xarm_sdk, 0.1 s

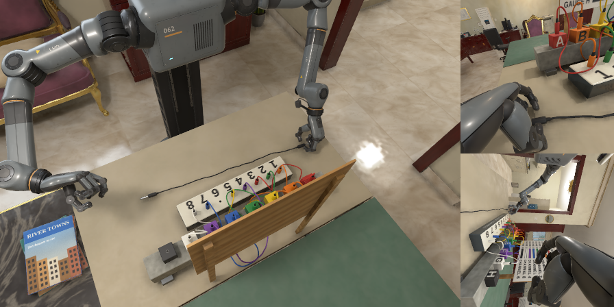R 497 -452 1110, 82 31 -49, -13 92 36, 12, tips 17 26 107, 26 66 109, 6 44 75, -13 40 67. L 491 310 855, -4 -42 -91, -99 -10 9, 14, tips 17 -25 107, 26 -66 109, 6 -43 68, -13 -42 60. Base. Camera 931 -297 1896, -44 26 -86, 47 88 3
right.set_servo_cartesian([497.4, -452.3, 1110.1, 143.1, 52.6, 157.5])
right.set_gripper_position(110)
right.move_thumb(17.4, 26.2, 107.4)
right.move_index(25.7, 66.2, 108.8)
right.move_middle(5.6, 43.9, 75.1)
right.move_ring(-13.1, 40.4, 67.1)
left.set_servo_cartesian([490.5, 310.4, 854.8, 174.5, -24.3, -82.0])
left.set_gripper_position(120)
left.move_thumb(17.3, -24.8, 107.3)
left.move_index(25.7, -66.3, 108.9)
left.move_middle(5.6, -43.4, 68.1)
left.move_ring(-13.4, -41.6, 60.2)
base.move(0.0, 0.0, 0.0)

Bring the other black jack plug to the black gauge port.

right.set_servo_cartesian([494.1, -429.6, 1093.0, 145.6, 50.8, 164.0])
right.set_gripper_position(111)
right.move_thumb(17.6, 25.8, 108.1)
right.move_index(25.8, 66.2, 108.8)
right.move_middle(5.6, 43.9, 75.2)
right.move_ring(-13.2, 40.4, 67.2)
left.set_servo_cartesian([489.8, 309.5, 872.0, 177.0, -23.7, -87.3])
left.set_gripper_position(119)
left.move_thumb(17.4, -25.0, 107.6)
left.move_index(26.0, -67.6, 108.8)
left.move_middle(5.6, -43.6, 73.5)
left.move_ring(-13.4, -40.7, 65.2)
